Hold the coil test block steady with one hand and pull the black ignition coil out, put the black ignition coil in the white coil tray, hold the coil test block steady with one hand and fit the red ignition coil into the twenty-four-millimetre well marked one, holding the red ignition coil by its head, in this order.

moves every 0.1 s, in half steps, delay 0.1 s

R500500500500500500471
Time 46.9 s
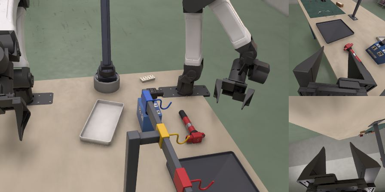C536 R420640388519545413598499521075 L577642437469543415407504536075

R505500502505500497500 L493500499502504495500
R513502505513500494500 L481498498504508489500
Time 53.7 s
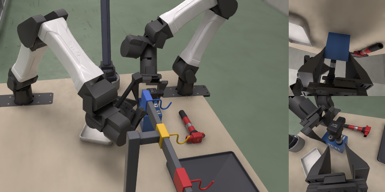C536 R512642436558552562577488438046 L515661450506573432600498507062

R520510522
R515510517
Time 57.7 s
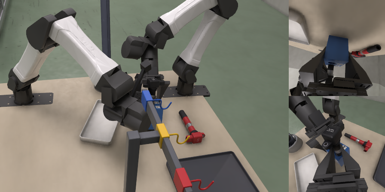C536 R519635441561548563579473445021 L517663451510574434599497512060

R503500501502502499500 L505504506504500498500
hold
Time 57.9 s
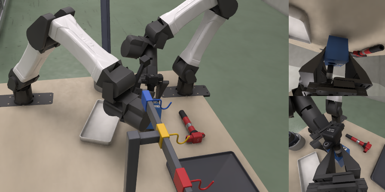C536 R518632441558551564581474447021 L514662449507572431599501511060

hold
hold
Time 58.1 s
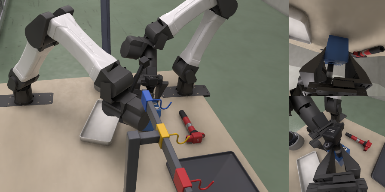C536 R519637441559552561580473446021 L515662449508571430599502513059

hold
R500480504517500494500 L525522537522506487500
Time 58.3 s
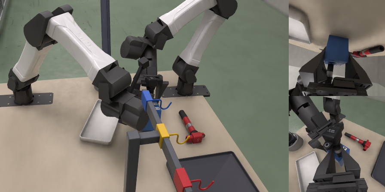C536 R519637441559552562580473446021 L515662449508571430599502513060

R499478507524500495500 L528528553532510484500
R498480510530500497500 L529534568539512485500
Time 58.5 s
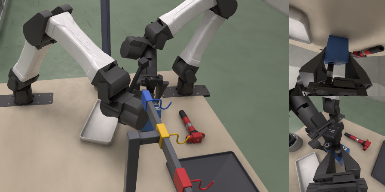C536 R519637440560551562579473445021 L515662449508572431599501512060

R498482510532500498500 L529540577547512486500
R498484510536502500500 L532546587553514485500
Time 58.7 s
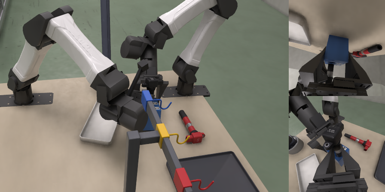C536 R519636441560546565579474445021 L516662452508575434600497509060

R501474506538502499500 L531550600560516486500
R501440506539498490500 L536558623571518485500
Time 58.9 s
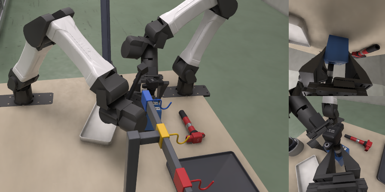C536 R518637442560543567579478443021 L517663453509576436599495509060

R501402506540494478500 L537560640582518484500
R499370507544490463500 L539560643584518485500
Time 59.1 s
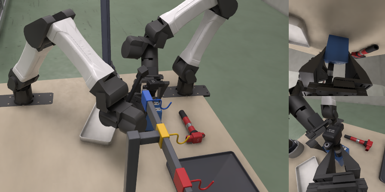C536 R518637442560541568579480442021 L517664453510577437599495509060

R500500500500500500500 L500500500500500500500
hold
